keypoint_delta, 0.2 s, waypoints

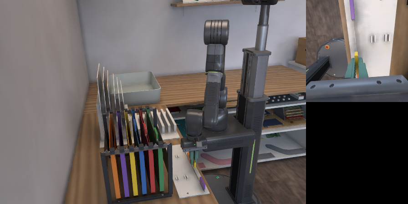R 155 718 954, 0 100 0, -99 0 -17, 7. Base. Camera 766, -2 40 92, 100 5 0

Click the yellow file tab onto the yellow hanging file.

R496456502494501499507501501 B500500500
